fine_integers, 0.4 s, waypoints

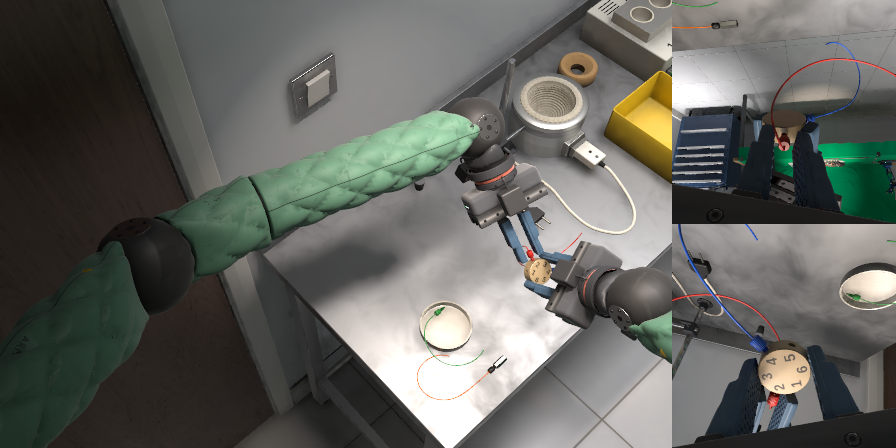R 709 -399 184, 56 45 -70, -82 45 -36, 39. L 734 -377 206, -55 -45 -70, 48 -86 18, 16. Camera 158 -187 1190, 52 9 -85, 8 -100 -6
70875,-39900,18367,-13339,19290,754,3929,73408,-37714,20582,25530,5618,-9771,1636

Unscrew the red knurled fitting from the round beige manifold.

70872,-39919,18367,-13337,19291,751,2924,73384,-37682,20600,23740,-5649,-6235,1636
